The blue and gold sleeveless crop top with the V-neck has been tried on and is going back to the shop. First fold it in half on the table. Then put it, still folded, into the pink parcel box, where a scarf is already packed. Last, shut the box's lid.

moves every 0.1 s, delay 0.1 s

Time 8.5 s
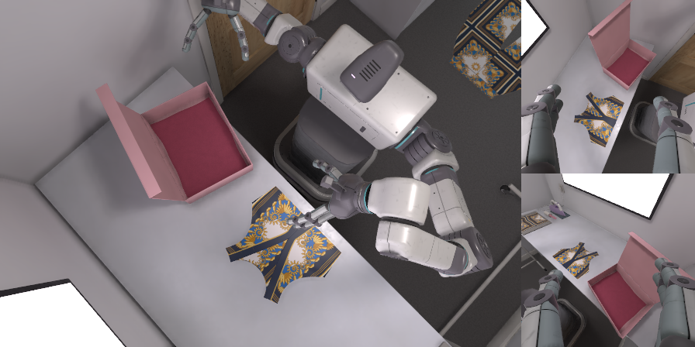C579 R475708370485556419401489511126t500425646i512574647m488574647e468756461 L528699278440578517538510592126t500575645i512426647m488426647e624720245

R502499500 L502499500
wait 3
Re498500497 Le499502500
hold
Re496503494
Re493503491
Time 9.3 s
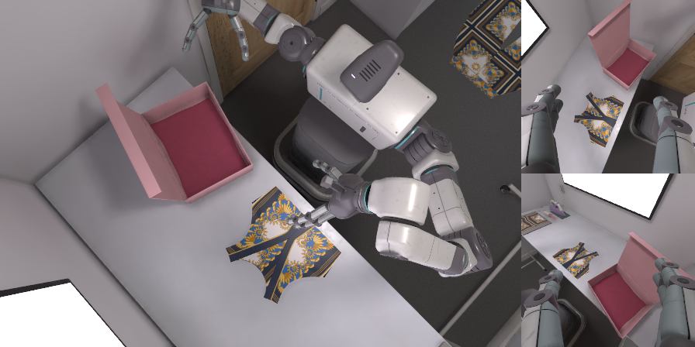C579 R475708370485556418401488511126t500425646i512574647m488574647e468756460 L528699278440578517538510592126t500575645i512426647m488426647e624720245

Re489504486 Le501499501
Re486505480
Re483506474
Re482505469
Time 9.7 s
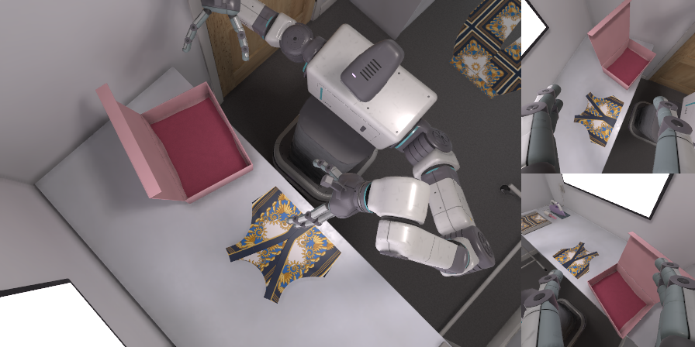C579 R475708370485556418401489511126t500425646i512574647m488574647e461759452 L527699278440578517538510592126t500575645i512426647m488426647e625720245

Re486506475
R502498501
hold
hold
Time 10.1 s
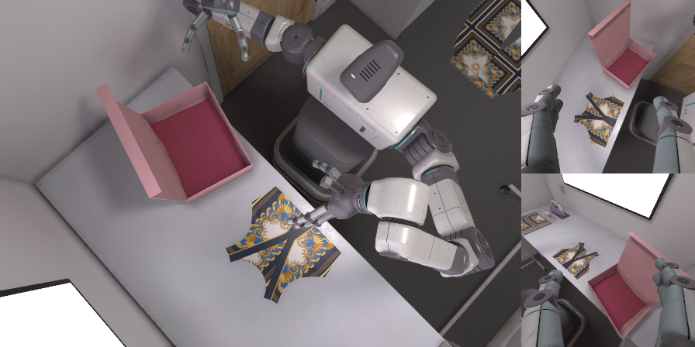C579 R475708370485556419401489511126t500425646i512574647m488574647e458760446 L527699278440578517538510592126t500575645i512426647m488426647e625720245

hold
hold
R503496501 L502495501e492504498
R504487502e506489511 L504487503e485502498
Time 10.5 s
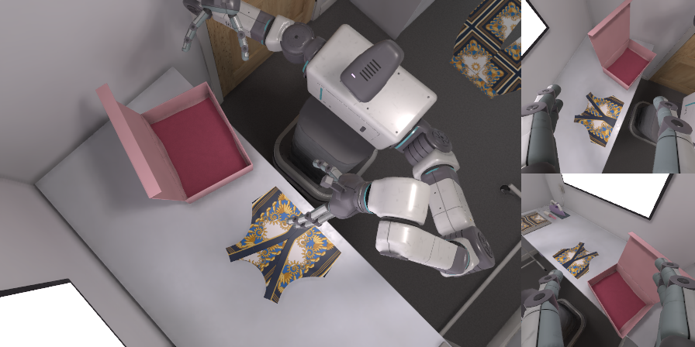C579 R475708370485556419401489511126t500425646i512574647m488574647e458760446 L528699278440578517538510592126t500575645i512426647m488426647e625720245

R504478503499500501500e512479519 L505478504499500501500e482496500
R504473503e514473522 L505473503e483489502
R503474501e513473519 L503475501e487487504
R501479498e512475516 L500481498e490488504
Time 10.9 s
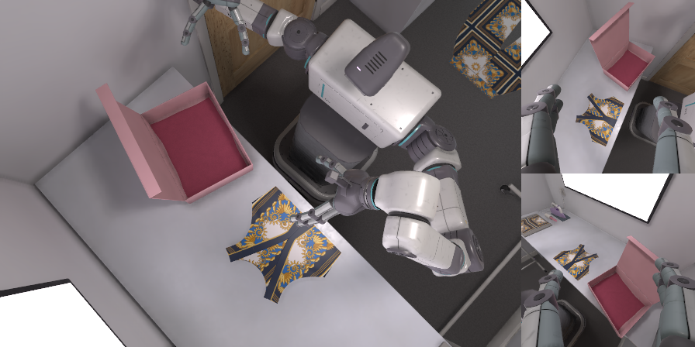C579 R476699371484555418401488511126t500425646i512574647m488574647e464749455 L529689279439578516538511592126t500575645i512426647m488426647e617716246

R499488496501500499500e508485511 L498490495501500499500e492494501
R498497495e504494505 L497498495e493499500
hold
hold
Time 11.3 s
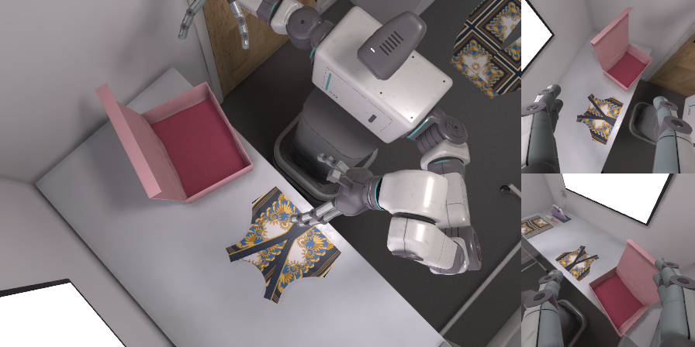C579 R475695370485556419401489511126t500425646i512574647m488574647e466745457 L528686278440578517539510592126t500575645i512426647m488426647e615715247

hold
hold
R503504499t500504500i500496500m500496500 L503503499500499500500t500495500i500505500m500505500
R504511494501501500500t500510500i500490500m500490500 L502510495500498500500t500490500i500510500m500510500
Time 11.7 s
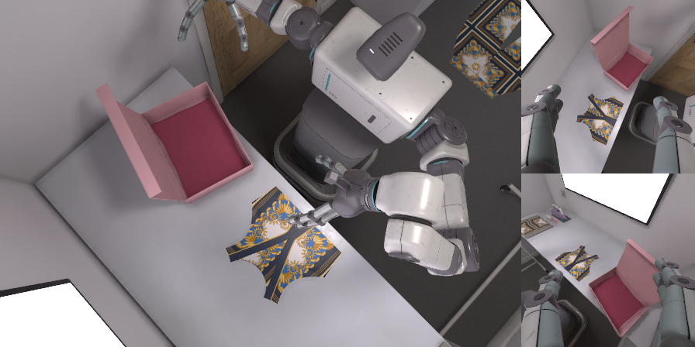C579 R475695370485556419401489511126t500425646i512574647m488574647e466745458 L527686278440578517538510592126t500575645i512426647m488426647e615715247

R504523486502502499500t500512500i500489500m500489500 L500520489500496499500t500488500i500512500m500512500
R506531481503503499500t500510499i500489499m500489499 L499528485501494498500t500490500i500511500m500511500
R507540477504503499500t500507500i500489500m500489500 L498536482501493498500t500492500i500511500m500511500
R508544476504503499500t500506500i500489500m500489500e496526488 L498539481500492498500t500494500i500511500m500511500
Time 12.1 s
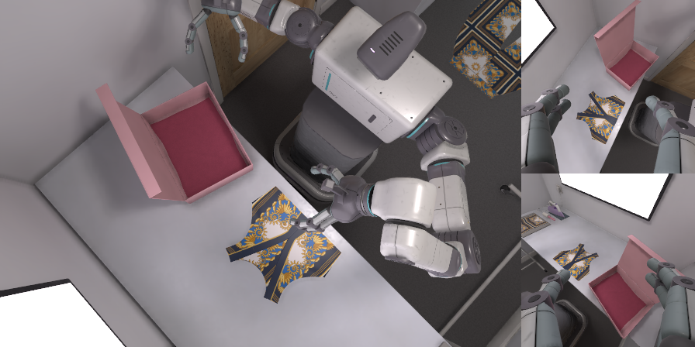C579 R476704365483558420401490513106t500438646i512561647m488561647e463751452 L527694274440579513533509594106t500562646i512439647m488439647e618720244

R508547475504503498500t500505500i500488500m500488500e501523495 L498541480500491498500t500495500i500511500m500511500
R508546475504503498500t500506500i500489500m500489500 L498540481501492498500t500494500i500511500m500511500
R508546474504503499500t500507500i500496500m500496500 L498542480501492498500t500493500i500504500m500504500
R507547472504504499500t500508500i500496500m500496500 L498543479500492497500t500492500i500504500m500504500
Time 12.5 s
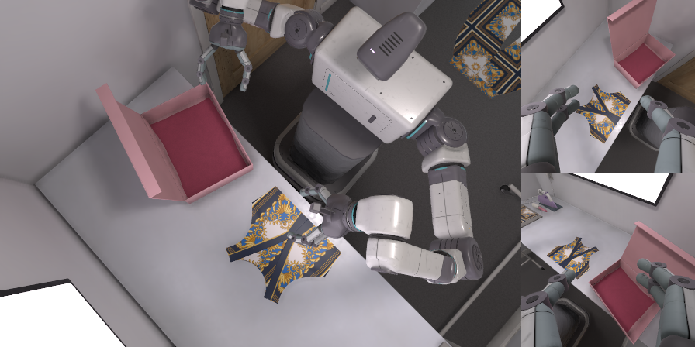C579 R478727353481564425402491517083t500446646i512546647m488546647e462763448 L525714265442581506521507598083t500554646i512454647m488454647e626731240

R506545470504504499500t500509500i500497500m500497500 L498542479500492498500t500491500i500503500m500503500
R506544470504503499500t500501500i500496500m500496500 L498542480500492498500t500499500i500504500m500504500
R505543469503503498500t500511500i500487499m500487499e498503491 L497543480500491498500t500489499i500513499m500513499
R505542468503504498500t500501500i500499500m500499500e493511480 L497541480500492498500t500499500i500501500m500501500
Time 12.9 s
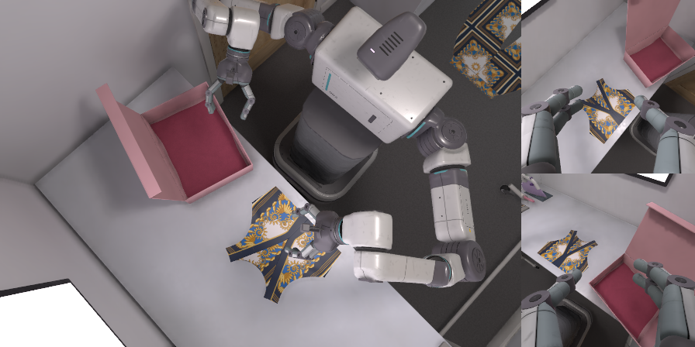C579 R480747340478568430403492522072t500453646i512542647m488542647e462766446 L523733255444583500509507599073t500547646i512457647m488457647e631739239

R504542466503504499500t500502500i500500499m500500499 L497542480500492499500t500498500i500501500m500501500
R504541465503503499500i500506500m500506500 L498543480500492499500t500502500i500495500m500495500
R504539465503503499500 L498542481500492499500
R504540464504504499500 L498543480500492499500i500497500m500497500
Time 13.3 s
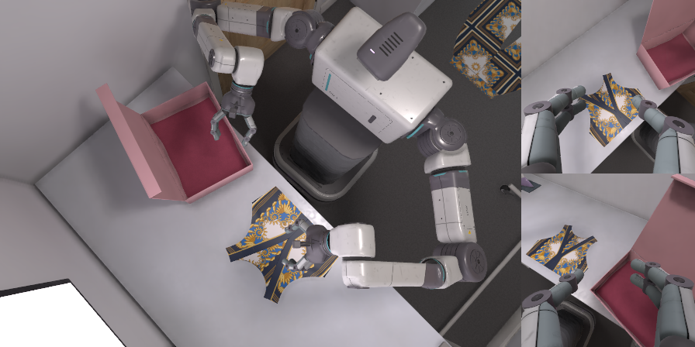C579 R481763327477572434404493526067t500456646i512540646m488540646e459771437 L521750247446584494499506600067t500544646i512460647m488460647e634745238

R503539463504504499500 L497543481500492499500
R503538462503503499500 L498542480500492499500
R502538461503503499500 L498542481500492499500
R501537460503504499500 L497542481500492500500
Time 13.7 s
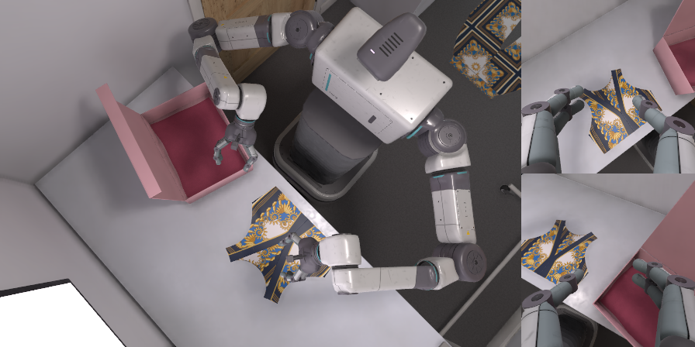C579 R481783309475576440405493531069t500456646i512543646m488543646e459782417 L519771237449585487486506599070t500544646i512458647m488458647e638753238

R501535460503504499500e510521463 L497542481500492500500
R501535459503503499500e512520463 L498543481499492500500
R501535458503503500500 L498543481499492500500
R500534458502504500500 L497542482499493500500
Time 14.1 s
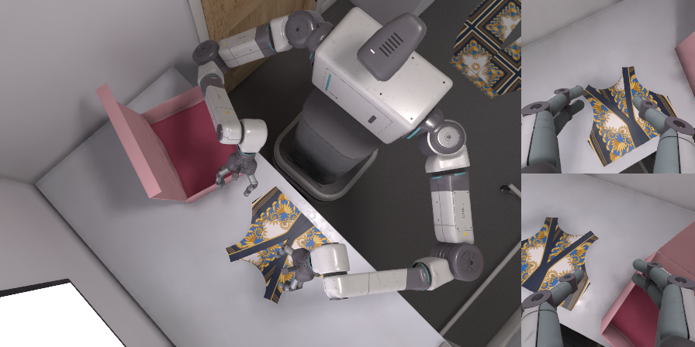C579 R481797294474579445407493535069t500456646i512543646m488543646e462788405 L518787230451585482476506597070t500544646i512458647m488458647e639757239

R500533457502504499500 L497541482500493500500e495510501
R499533456502503499500 L497542482500492500500
R499531456503503499500 L497541482499492500500
R499531457503503499500 L497542483499493499500
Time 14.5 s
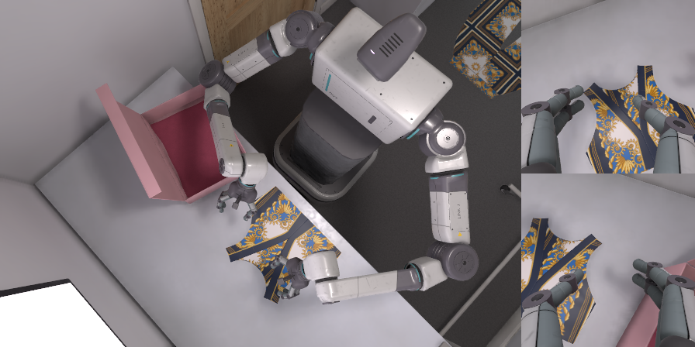C579 R481813273471582450409492540069t500456646i512543646m488543646e470793386 L516808221454586476464507593070t500544646i512458647m488458647e637763240

R499531457502503499500 L498541482499493500500
R499530459502503500500e516494464 L498539483499493500500
R499525464501503500500e513487466 L498534486499494500500
R499519471501503500500e508483472 L498526489500495500500
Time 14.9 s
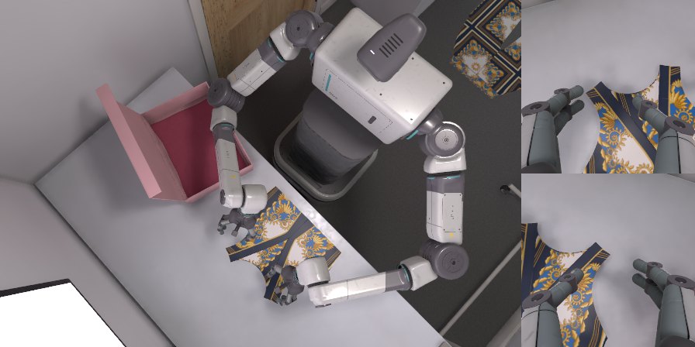C579 R480827254470584456410491544069t500456646i512543646m488543646e476791370 L515826213457586471455508589070t500544646i512458647m488458647e633769241

R498512482e506488481 L499516494500497500500
R499507491500501499500 L499509497499498500500
R500501497 L499502499
R500499500 L500500501
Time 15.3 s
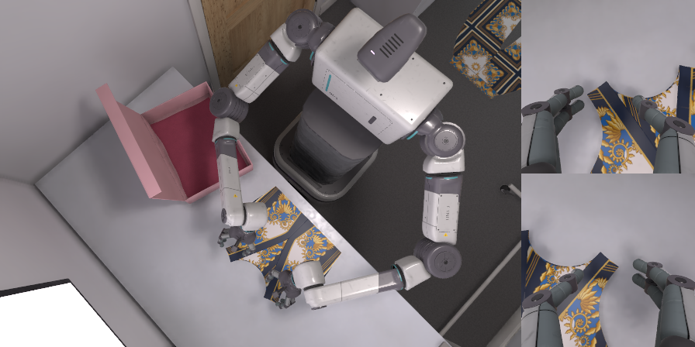C579 R480833247469585457412491546069t500456646i512543646m488543646e478788365 L514833209459585469451508587070t500544646i512458647m488458647e632771241

hold
hold
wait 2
R500497502 L500497502
R500497503 L500496503
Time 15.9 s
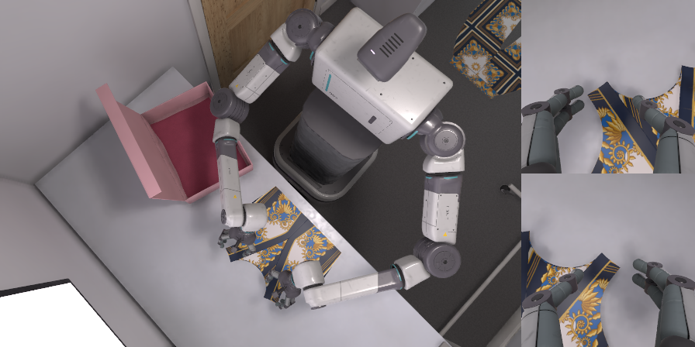C579 R479833247470585457412492546069t500456646i512543646m488543646e478788365 L515833209459585469451508587070t500544646i512458647m488458647e632771241

hold
R499498502
hold
hold
R502505500 L502505500
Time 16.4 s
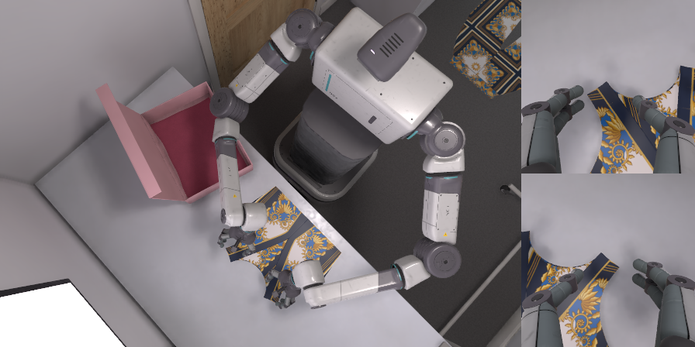C579 R479832247470585457412492546069t500456646i512543646m488543646e478788365 L515832210459585469451508587070t500544646i512458647m488458647e632771241

R503513499500499500500 L503513499
R505521497 L505521498500499500500
R505525496e505499493 L505524497
R505523497e504498493 L505522498
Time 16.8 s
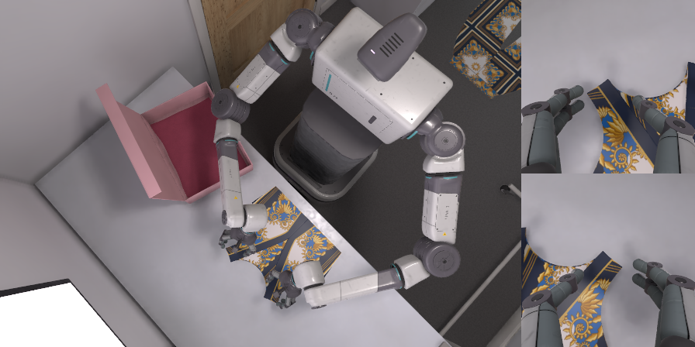C579 R481839246470585457411492545069t500456646i512543646m488543646e479789364 L516839209459586469450508586070t500544646i512458647m488458647e632774242

R502516498 L503517499
R502512500500499500500 L501512500
R500509501 L501509501
R500508502 L501508501
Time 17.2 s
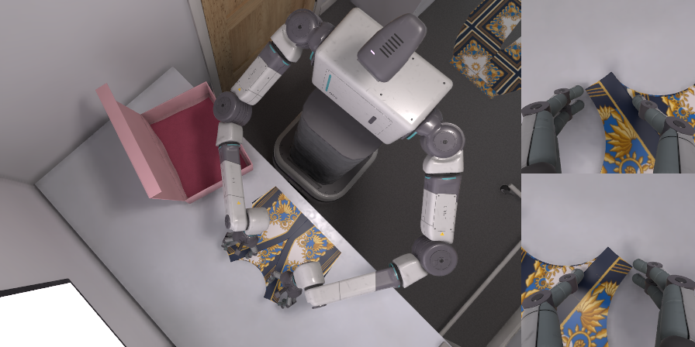C579 R482846245470585457411491545069t500456646i512543646m488543646e481790363 L517847208459586468450508586070t500544646i512458647m488458647e632776243

R500508502 L500507501
R500505502 L500504501
L501504501
hold
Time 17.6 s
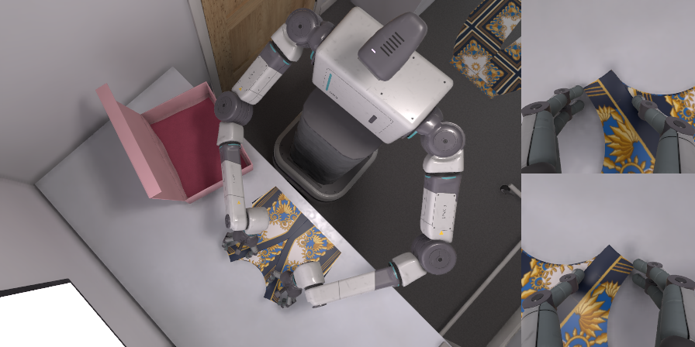C579 R482848245471585456411492545068t500457646i512543646m488543646e481790363 L517848208458585469450507587069t500543645i512458647m488458647e632776243

hold
R500502502t500505500i500495500m500495500 L501501501t500495500i500505500m500505500
R500499502 L501500500
R499499502501499502500i500495500m500495500 L501499500499501499500i500505500
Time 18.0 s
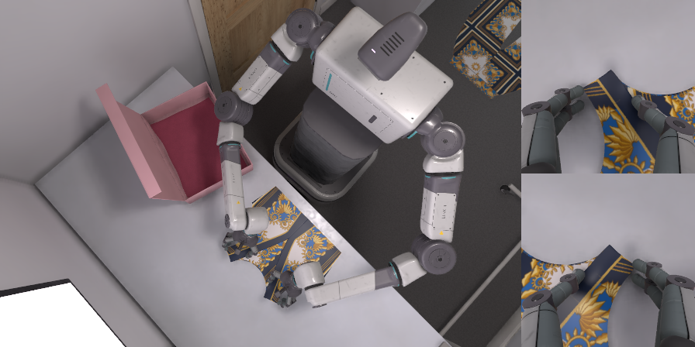C579 R482848244471585456411493544064t500459646i512540646m488540646e481790363 L517848208458585469450507587065t500542645i512461647m488459647e632777243

R499499502501498502500t500505500i500495500m500495500 Lt500495500i500505500m500505500
R499499502501498502500t500505500i500495500m500495500 L501499501498501499500t500495500i500505500m500505500
R499499502501498502500t500505500i500495500m500495500 L501500501498502498500t500495500i500505500m500505500
R499500502501498502500t500505500i500495500m500495500 L501500501t500495500i500505500m500505500
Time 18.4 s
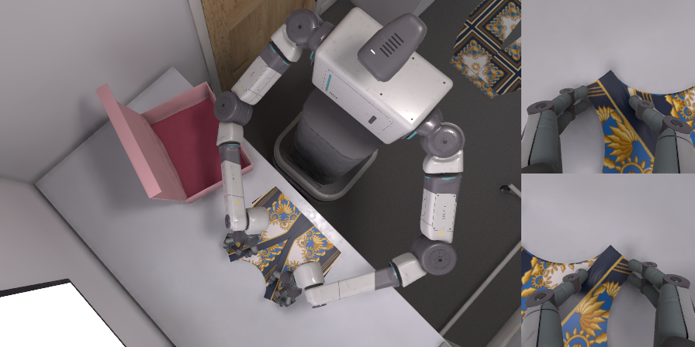C579 R482848244471585456410491542054t500463646i512534646m488534646e481790363 L517848208458585469452509587056t500538645i512466647m488464647e632776243

Rt500505500i500495500m500495500 L501500501499502498500t500495500i500505500m500505500
R499500502502498502500t500505500i500495500m500495500 L501500501498502498500t500495500i500505500m500505500
Rt500505500i500495500m500495500 L501500500498502499500t500495500i500505500m500505500
R499500502501498502500t500505500i500495500m500495500 L502500500498503499500t500495500i500505500m500505500
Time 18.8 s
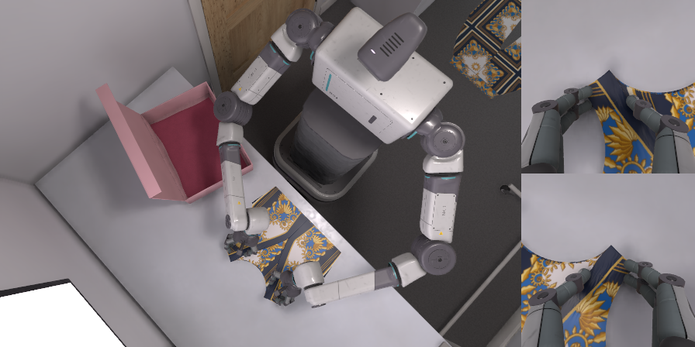C579 R482848245470585456409489539046t500467646i512529647m488529647e481790363 L517848208458585469455510588047t500534646i512471647m488469647e632776243

R499500502501498501500t500506500i500495500m500495500 L502500500498503498500t500495500i500505500m500505500
R499500502502497502500t500506500i500495500m500495500 L501501501498503498500t500495500i500505500m500505500
R498500502502497503500t500506500i500495500m500495500 L501501501498503498500t500495500i500505500m500505500
R499500501502496503500t500506500i500495500m500495500 L501501501498503498500t500495500i500505500m500505500
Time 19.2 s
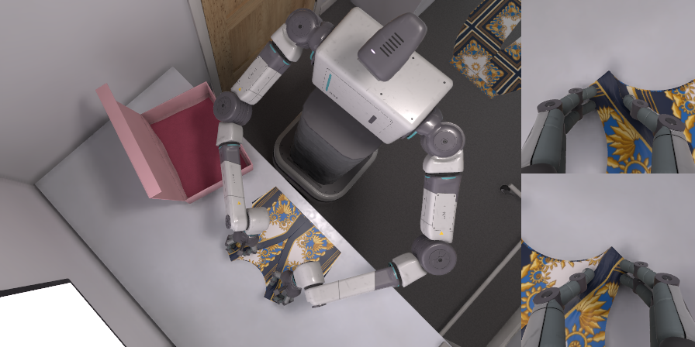C579 R482848245470585456408486535033t500473646i512523646m488523647e480789363 L517848208458585469459513590036t500529646i512477647m488476647e632776243

R499501501502496502500t500506500i500495500m500495500 L501501500498504497500t500495500i500505500m500505500
R499501501502495503500t500506500i500495500m500495500 L501501500497505497500t500495500i500505500m500505500
R499500502502495503500t500506500i500495500m500495500 L502501500497505497500t500495500i500505500m500505500
R499500502502495503500t500506500i500495500m500495500 L502501500496506497500t500495500i500505500m500505500
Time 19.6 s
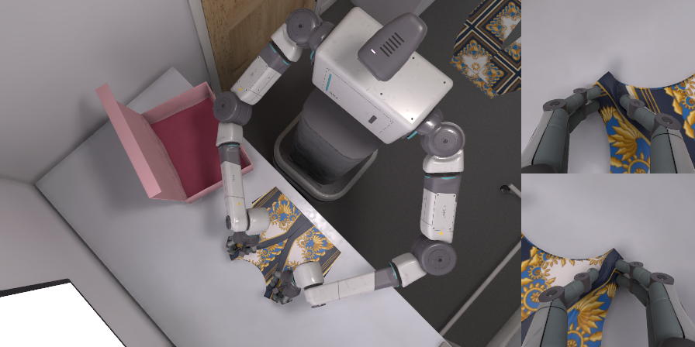C579 R482848244470585456406482529020t500480646i512517647m488517647e480788362 L517848208458585469465517592025t500524645i512483647m488482647e631775243

R499500502502494504500t500505500i500495500m500495500 L502501500496507497500t500495500i500506500m500505500
R499500501503492505500t500505500i500495500m500495500 L502501501496508496500t500495500i500506500m500505500
R500500501503491505500t500505500i500495500m500495500 L501501501496508496500t500495500i500506500m500505500
R500500501502494503500t500505500i500495500m500495500 L501501501496506497500t500496501i500506500m500506500
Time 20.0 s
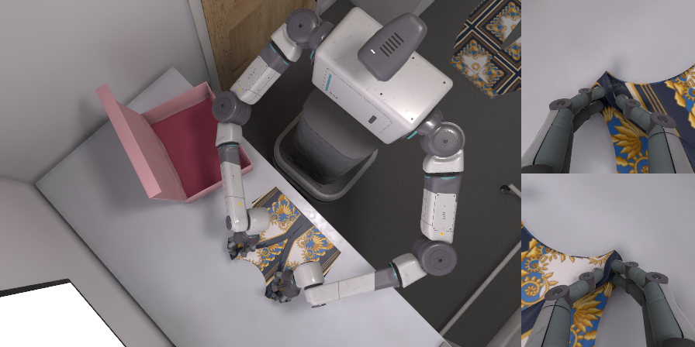C579 R482848244470585456405476518008t500486645i512511647m488512647e480787362 L517848208458585469476522595012t500518645i512490647m488487647e631775243

R499500502501497502500t500505500i500495500m500495500 Lt500496501i500506500m500506500
Rt500505500i500495500m500495500 Lt500496501i500506500m500506500
Rt500505500i500495500m500494500 Lt500495500i500506500m500506500
Rt500505500i500495500m500494500 Lt500494500i500505500m500506500
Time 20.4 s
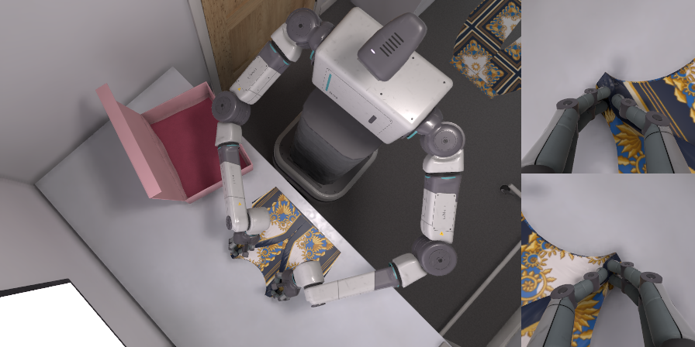C579 R482848245470585456405474515000t500492646i512506647m488508647e479787362 L517848208458585469479524595001t500513646i512497647m488493647e632775243

Rt500505500i500494500m500493500 Lt500494499m500507499
Rt500506500m500493499 Lt500494499i500502499
R500500501t500506497i500496498m500493497 L501501502t500494499
R502495503500499499500t500513493i500490495m500487494 L503496504t500494500
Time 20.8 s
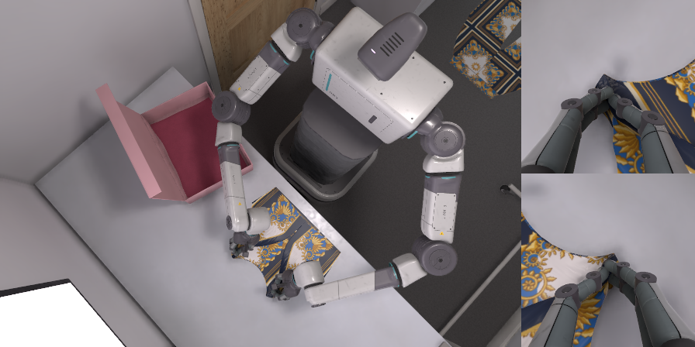C579 R482848245470585456405474515000t500493647i512502647m488507649e479787362 L517848208458585468479525594000t500509646i512499647m488495648e632775243

R505488506500497500500t500519490i500486493m500482492 L506489506500499499500t500493499
R508479510500496500500t500517492i500488495m500484493 L509479509499498499500t500495498i500503499
R510474512501495500500t500512495i500493497m500487495 L510473511499498500500t500490495i500508497m500511496
R508478511501496500500t500510496i500495498m500489496 L509477510500498500500t500485492i500512495m500515493
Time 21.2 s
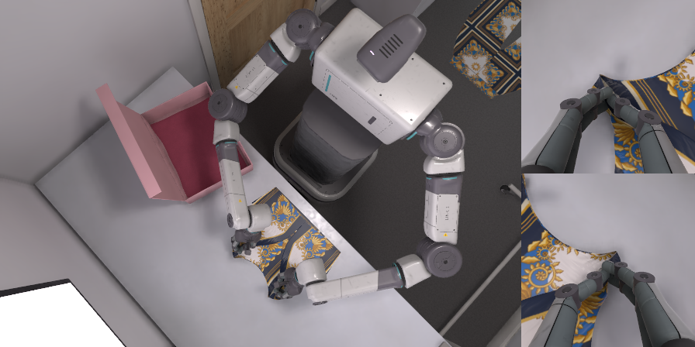C579 R485841248472585456404474510000t500494646i512500646m488507648e476785365 L520841211460585467477526594000t500507647i512499647m488494648e636772242

R507484508500496500500 L506483507t500483491i500512494m500517492
R503492504500498500500t500511495m500489495 L503491504i500511494
Lt500483491
Li500511494
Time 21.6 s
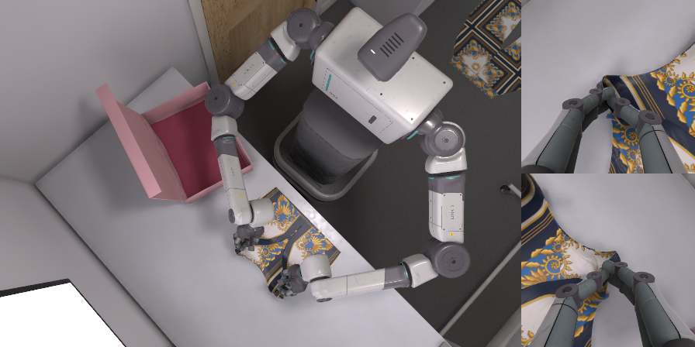C579 R487837249474585455404474507000t500494647i512500647m488506649e474784366 L522837213460585467476525594000t500507646i512501646m488495648e638770241

R500498501 Lm500517492
Lt500482491
hold
hold
hold
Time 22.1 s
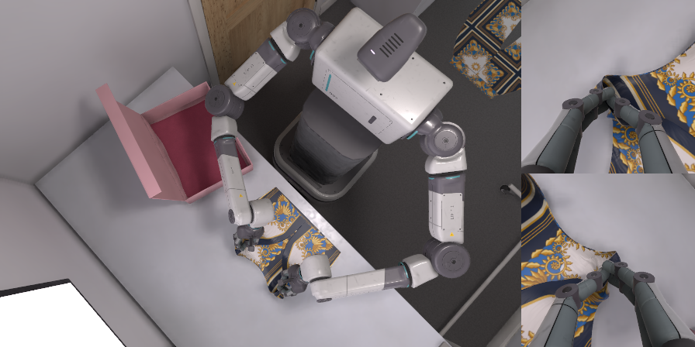C579 R487837249474585455404474507000t500494647i512500647m488506649e474784366 L522837212460585467476525594000t500506646i512501646m488495648e638770241

R504493506 L505493506499498500500
R510487512500501500500 L510486511499497500500
R516478518e496500506 L516478517499496500500
R520475523499502500500 L521475522500496500500
R523474527 L526474525500495500500
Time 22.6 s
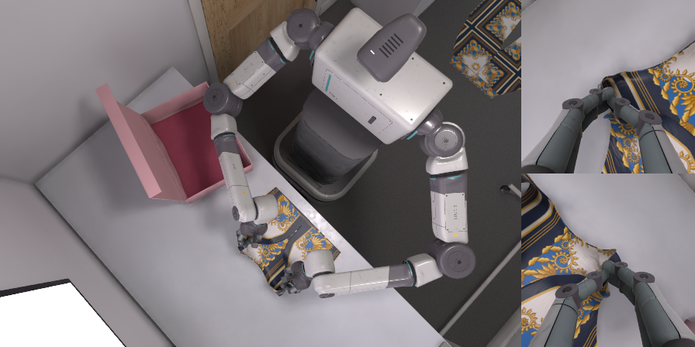C579 R492831254473585455404474508000t500494647i512500647m488506649e472783369 L527831217462585464472526592000t500506646i512501646m488495648e645767241

R526477529500501501500 L528477527500494500500
R528484531t500512494i500493496m500487494 L530484529499494500500
R530492532t500514493i500492496m500486494 L531491531499495500500
R529500533t500516492i500491495m500485493 L531499531500496500500
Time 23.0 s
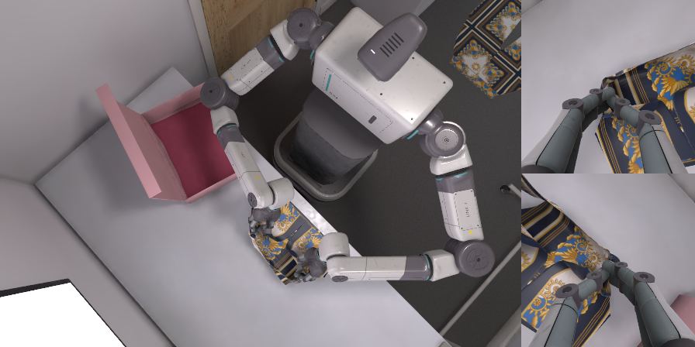C579 R502823265472585455404473509000t500494647i512500647m488506649e470782372 L538824227464585461465527590000t500506646i512501646m488495648e653764242

R529506532501499499500t500514493i500492496m500486494 L531506530500496500500
R528512531t500511495i500495497m500489495e502513509 L530513529500497500500
R524517528 L526516526500498500500
R522521526 L524520524
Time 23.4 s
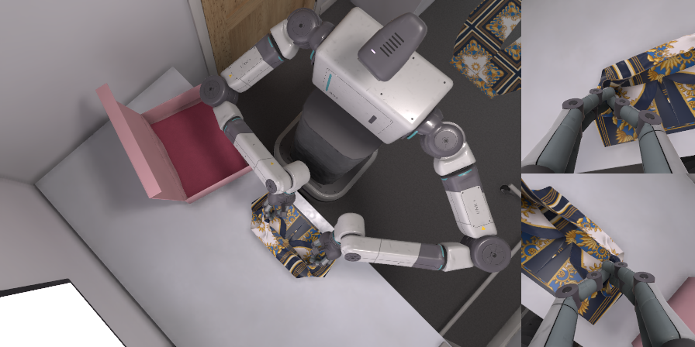C579 R514826278473585455404474508000t500494647i512500646m488506649e469786376 L552826239465584458460527588000t500506646i512501646m488495648e663762245

R521523524 L522523523500499500500
R519522520501500499500 L519522520
R515520516 L516520517
R511517512 L512517512
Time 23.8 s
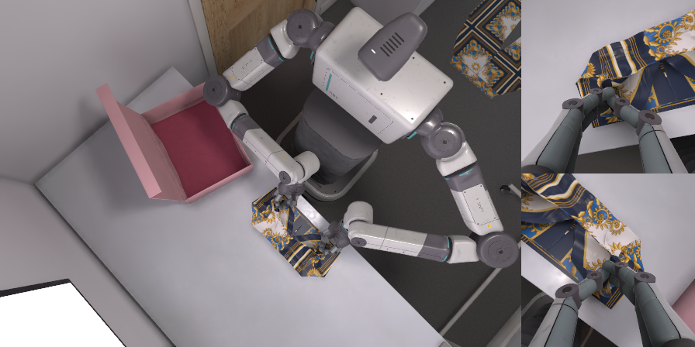C579 R523835287473586456404474508000t500494647i512500646m488506649e471791379 L561836247466584458459527587000t500506646i512501646m488495648e669763248

R509516511 L509515510
R508514509 L507514509500501500500
R506513507 L506513507
R503507504 L504507504
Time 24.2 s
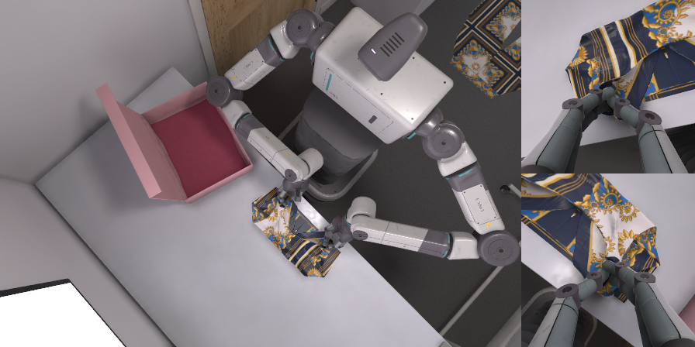C579 R528844292474586456404474508000t500494647i512500646m488506649e473795380 L566844252465584458459527587000t500506646i512501646m488495648e672765250

R501502502 L501501502
hold
L500499501
hold
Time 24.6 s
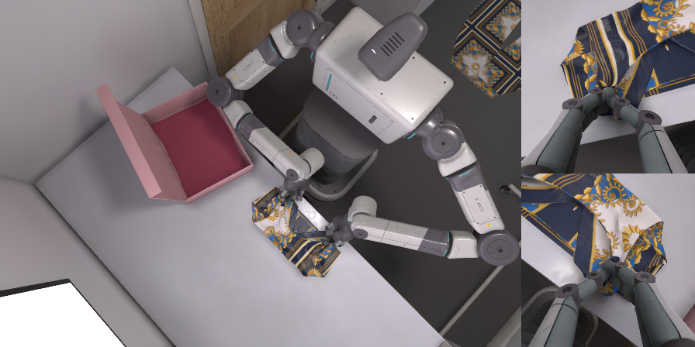C579 R529845292474586456404474508000t500494647i512500646m488506649e473795380 L566845252465584458459527587000t500506646i512501646m488495648e672765250

hold
hold
L500499501
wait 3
R500497501t500505497i500500499m500494497 L500497501t500488493i500505496m500512494
R500496501t500484502i500522504m500516501 L500496501t500512501i500481503m500488501
R500496501t500461501i500541503m500539500 L500496501t500535502i500454503m500462501e498496498
R500496502t500456500i500544501m500545499 L500496501t500548500i500449501m500455500
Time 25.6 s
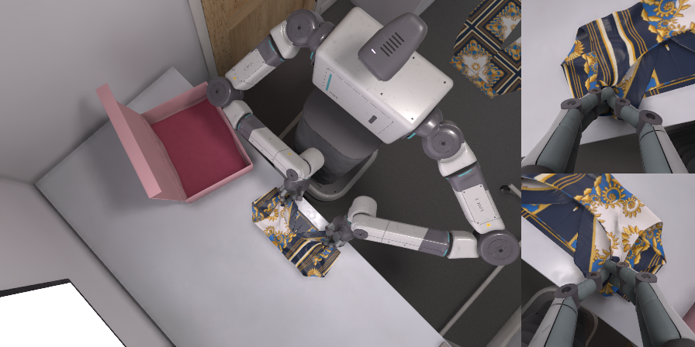C579 R529845292474586456404474508000t500492646i512505647m488508648e473795380 L566845252465584458459526587000t500507646i512498646m488494648e672765250

R500496502t500466497 L500496501m500466498
R500496501t500482497i500521497m500518497 L500496501t500520497i500480497m500479497
R499496500 L500495500i500491498m500490498
R499496500 L499495500500499500500
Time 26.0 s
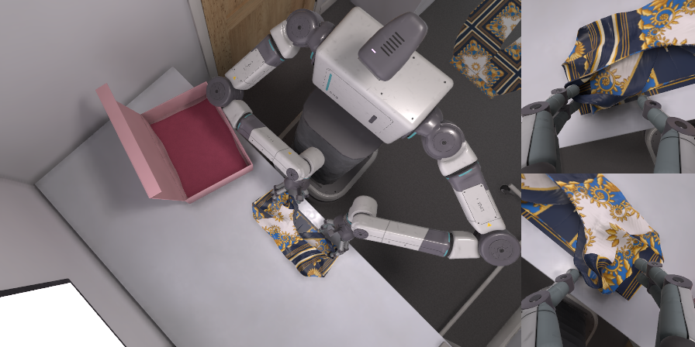C579 R529843292474586456404474508088t500446646i512550648m488553647e473794380 L566844252465584458459527587089t500554646i512448648m488449648e672764250

R497494499500499500500i500503499 L497494499500496501500m500498499
R494491496500497499500 L494491497500492501500
R490487493500496498500 L491487494501488501500
R488486491500494498500 L488485492501484502500
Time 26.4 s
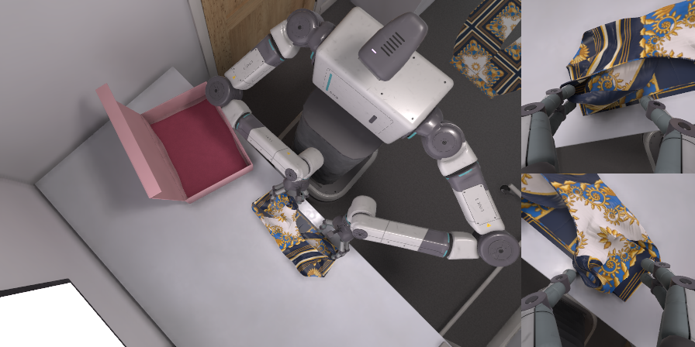C579 R527841291475586456403475506093t500444645i512555647m488555647e472793380 L565842251467584457454526585093t500555646i512446647m488446647e670764249

R488486490500493498500 L487485490501482503500
R488488490500493497500e494495505 L487487491501481503500
R489491491501494497500 L488490491501481502500
R489494492501493498500 L489493492501480502500
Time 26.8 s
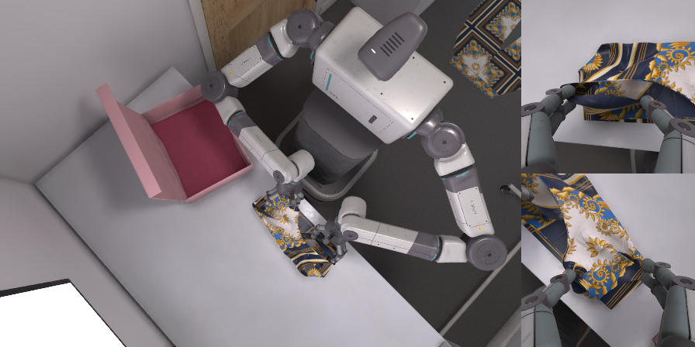C579 R522836286483587454402479496093t500444645i512555647m488555647e468789383 L560836246477584451431522569093t500556646i512445647m488445647e659769245

R490495492500493498500 L490495493501481503500
R489496492500493497500 L490496493501481503500
R490497493500493497500 L491497493501481502500
R490498493500493498500 L490497493501480503500
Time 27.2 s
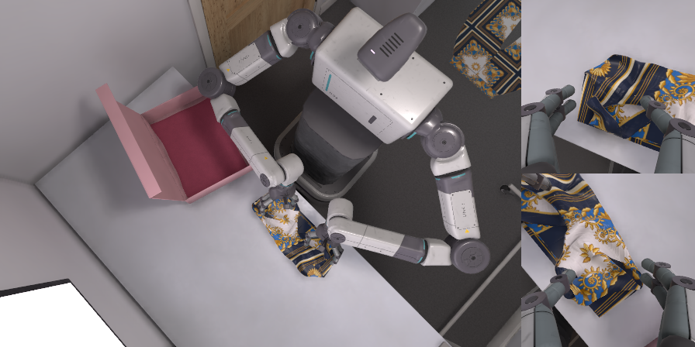C579 R518835282490588453403482487093t500444645i512555647m488555647e467788384 L556834243487584448415518550093t500556646i512445647m488445647e652771244

R491499493500493498500 L490498493501481503500
R491499493500493497500 L491499493501481502500
R491499493500493497500 L491499494501481502500
R492500493499493498500 L491499494501481503500
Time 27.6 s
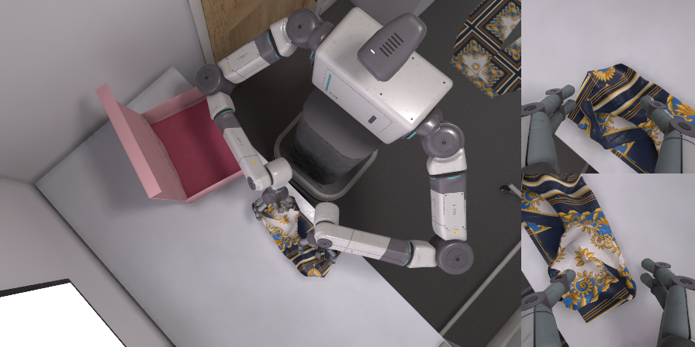C579 R514835279499588453404486476093t500444645i512555647m488555647e465786387 L552834239501585448403514521093t500556646i512445647m488445647e640776243

R492500493500493498500 L491500493501481503500
R492500494500493497500 L491500493501481503500e478499498
R491500493500493497500 L491500493501481503500e477493497
R491500493500493497500 L491499492501481503500e478492497
